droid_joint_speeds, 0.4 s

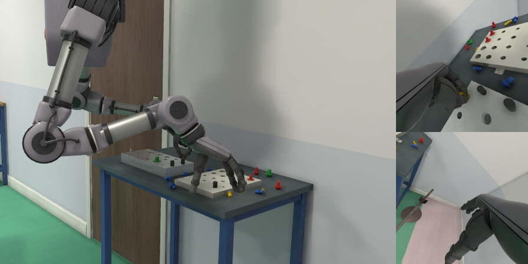R joints -25 12 134 0 -72 0, 335 -328 158, 1 -19 -98, 100 8 -1, 96, tips 15 -12 123, 26 105 124, 5 106 125, -16 106 122, -40 102 103. L joints -22 33 106 21 -43 14, 384 425 63, 5 0 -100, -100 -1 -5, 3, tips 14 -39 124, 21 -56 125, 5 -57 125, -12 -42 56, -28 -40 51. Torso joints 614. Base. Camera 64 -1372 500, 20 96 -18, 98 -20 3

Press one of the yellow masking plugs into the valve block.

[0.00, -0.01, 0.00, 0.00, 0.00, -0.01, 0.00, 0.000, 0.000, 0.000, 0.000, 0.000, 0.000, 0.000, 0.000, 0.000, 0.000, 0.000, 0.000, 0.000, 0.000, 0.000, -0.04, 0.07, 0.08, 0.00, -0.04, 0.08, 1.00, 0.000, 0.000, 0.000, 0.000, 0.000, 0.000, 0.000, 0.000, 0.000, 0.000, 0.000, 0.000, 0.000, 0.000, 0.000, 0.000, 0.000, 0.000, 0.000]
